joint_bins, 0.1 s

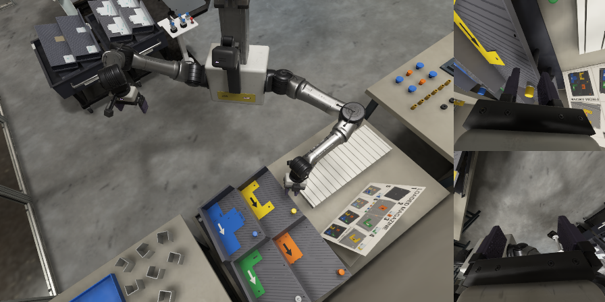R joints 154 50 -119 86 128 -115 34, 420 -360 572, 0 0 -100, 0 -100 0, 94. L joints 103 62 -109 107 82 -63 -127, 555 335 182, 35 -8 -93, -6 99 -11, 35. Torso joints 180. Base. Camera 954 189 1385, -42 -15 -89, -17 98 -8

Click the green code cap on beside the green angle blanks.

128 128 128 128 128 128 128 255 125 135 127 136 122 135 118 94 128 128 128 128
